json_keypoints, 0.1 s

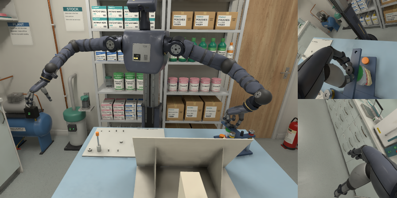R 475 -541 185, 0 0 -100, 91 -42 0, 96, tips 15 -12 123, 21 106 124, 4 106 125, -13 107 122, -28 104 102. L 267 590 136, 0 -1 -100, 39 92 -1, 19, tips 15 -29 124, 24 -64 125, 5 -62 125, -10 -43 56, -22 -42 51. Base. Camera 1217 436 615, -88 -30 -37, -33 94 1
{"right": {"points": [474.7, -540.9, 305.2, 422.4, -516.5, 185.1, 527.4, -565.6, 185.3], "thumb": [15.0, -12.0, 123.1], "index": [21.1, 105.7, 124.2], "middle": [4.0, 106.2, 125.3], "ring": [-12.5, 106.7, 121.6], "little": [-28.2, 104.4, 102.2]}, "left": {"points": [267.6, 591.1, 255.8, 274.8, 608.1, 135.6, 259.8, 572.2, 136.0], "thumb": [14.6, -29.4, 124.4], "index": [23.6, -64.2, 125.4], "middle": [5.4, -62.5, 125.4], "ring": [-10.1, -42.7, 55.9], "little": [-21.9, -41.5, 50.9]}, "base": [0.0, 0.0, 0.000]}

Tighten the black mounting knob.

{"right": {"points": [474.7, -540.6, 305.3, 422.4, -516.2, 185.2, 527.4, -565.4, 185.5], "thumb": [14.9, -11.9, 123.1]}, "left": {"points": [266.7, 591.3, 254.7, 273.5, 610.7, 134.5, 259.3, 570.0, 134.9], "thumb": [14.6, -27.4, 124.4], "index": [23.6, -67.2, 125.4], "middle": [5.4, -65.5, 125.4], "ring": [-10.5, -42.2, 56.4], "little": [-21.5, -41.5, 50.8]}, "base": [0.0, 0.1, -0.001]}
